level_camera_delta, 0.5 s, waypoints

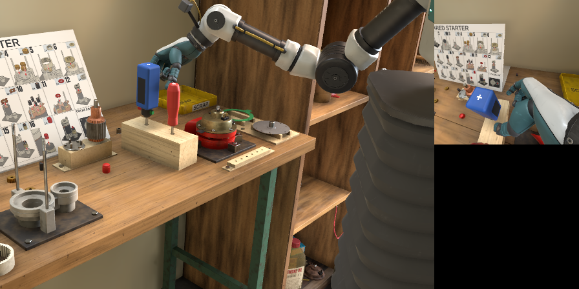R -121 395 1319, -30 78 -54, -73 18 66, 46, tips 15 5 124, 15 89 126, 6 43 74, -10 40 66, -21 40 59. Base. Camera 557, 3 38 92, 100 -7 0

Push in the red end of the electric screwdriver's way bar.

R497514503484503504499t500500500i500501500m500500500l499500500 B500500500
